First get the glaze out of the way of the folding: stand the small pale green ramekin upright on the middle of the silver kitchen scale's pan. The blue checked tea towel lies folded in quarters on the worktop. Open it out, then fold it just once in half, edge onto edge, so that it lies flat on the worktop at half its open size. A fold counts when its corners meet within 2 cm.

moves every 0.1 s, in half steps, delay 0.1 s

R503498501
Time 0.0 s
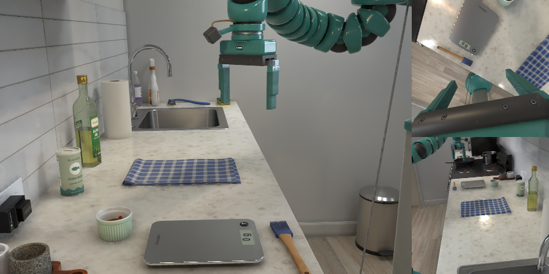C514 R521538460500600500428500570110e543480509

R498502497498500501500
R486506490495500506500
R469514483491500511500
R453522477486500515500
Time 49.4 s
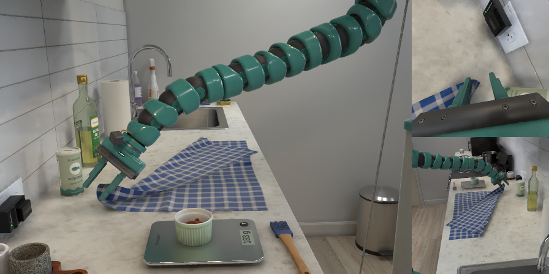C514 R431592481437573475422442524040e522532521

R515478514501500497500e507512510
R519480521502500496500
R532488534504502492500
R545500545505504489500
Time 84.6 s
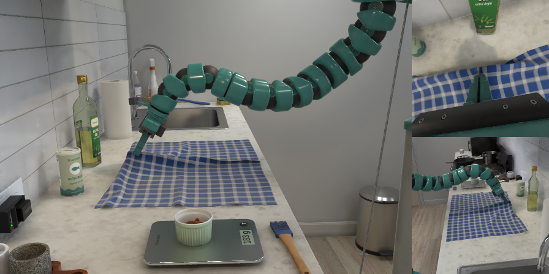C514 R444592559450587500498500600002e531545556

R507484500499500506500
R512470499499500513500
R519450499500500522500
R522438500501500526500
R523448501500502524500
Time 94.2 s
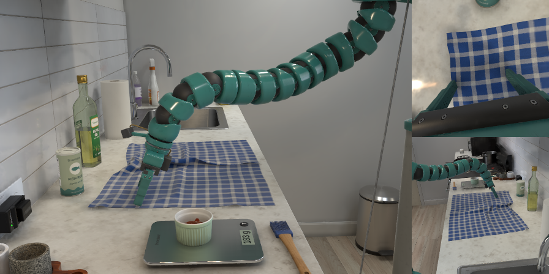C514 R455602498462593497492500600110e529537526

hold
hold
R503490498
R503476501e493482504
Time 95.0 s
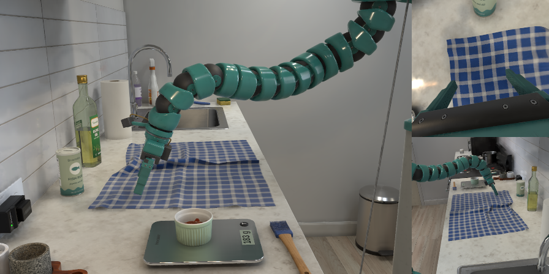C514 R455594505461592497492500600110e532535530

R495478610499504506500
R493478611502504506500
R495480610502504506500
R494480608502504506500e503520532
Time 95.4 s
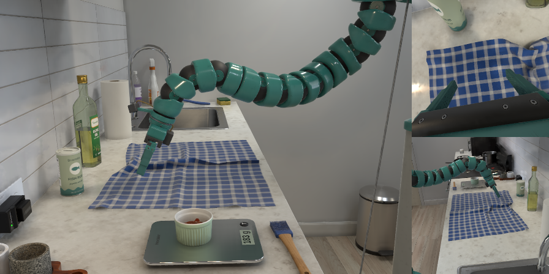C514 R454590527458591498495500600110e536539537

R495482610501504504500
R495486610501504504500
R497492613501504504500
R499496612501504504500
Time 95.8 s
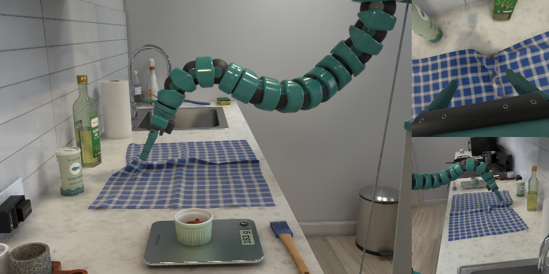C514 R453588551455589499497500600110e536543546

R500500611500502500500
R500506611501500497500e485494588
R500510611501500494500
R504514609501500494500
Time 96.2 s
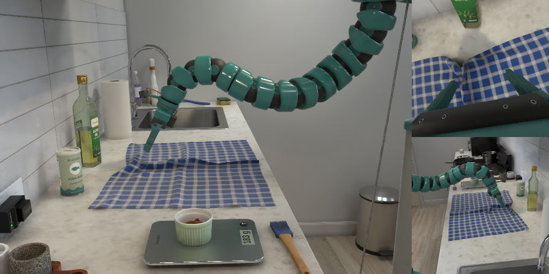C514 R453589574456590499498500600110e534543562

R505514610501502494500
R505516610499500496500
R503518611501500494500
R504518606501500494500
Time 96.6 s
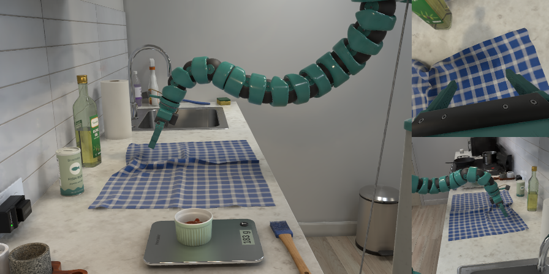C514 R453593596460592500498500600110e532543582

R506518590499500496500
R506520569499500496500
R505526543
R504528519e500498532
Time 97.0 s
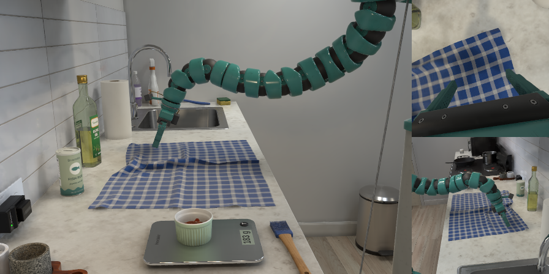C514 R454599612463593500498500600110e531541596

R502522511e502502521
R504518509
R498510516498504501500
R497502528500506500500
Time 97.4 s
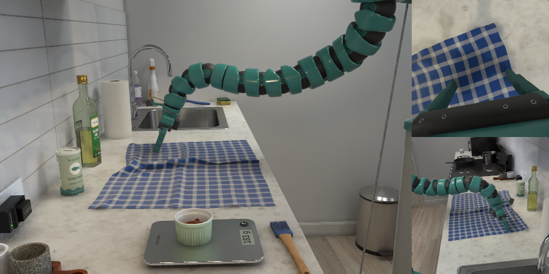C514 R454602614463593500499500600110e532541599

R497502538500508500500
R500502539500508500500
R499502537500506500500
R499502537500506500500
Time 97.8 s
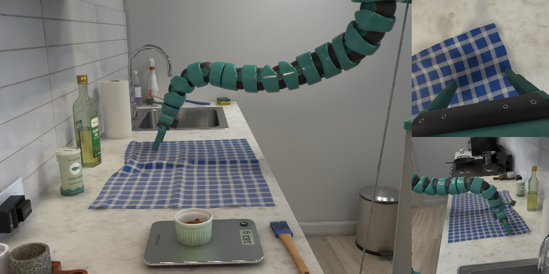C514 R453602622463593502504500600110e530538605

R499502534500506500500
R499502527500506500500
R502502518500504500500
hold
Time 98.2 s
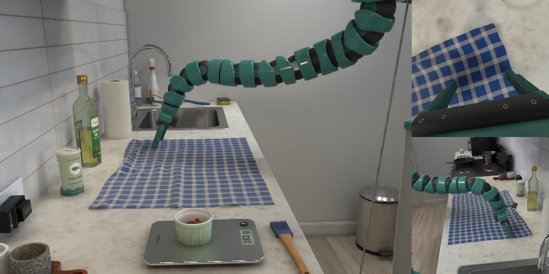C514 R452602628463593503508500600110e529536609

hold
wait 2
R503490498
R501478494500500500490
R494462477499498503493e496486491
